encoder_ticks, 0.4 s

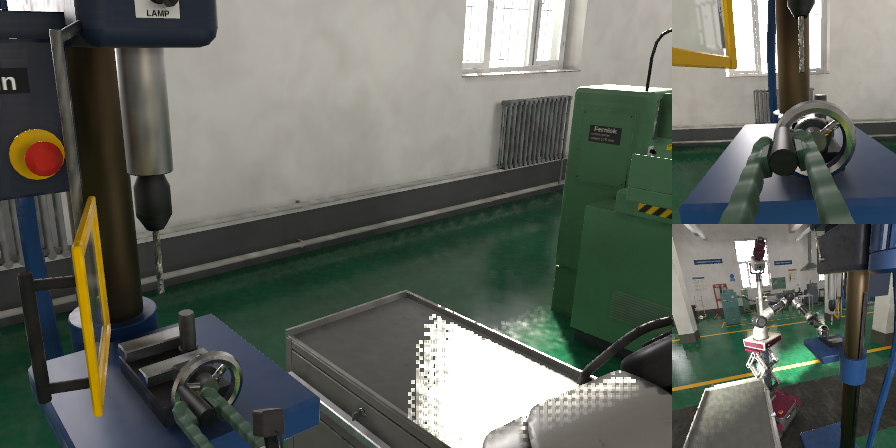R joints 113 -62 128 103 104 -48 -39, 662 97 1191, 70 -71 1, -70 -69 17, 17. Torso joints 314. Camera 419 688 1612, 13 -95 -30, -99 -13 0
3331,1343,3504,3219,3235,1497,1603,17,314

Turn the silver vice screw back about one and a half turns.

3343,1308,3529,3222,3224,1493,1091,10,316
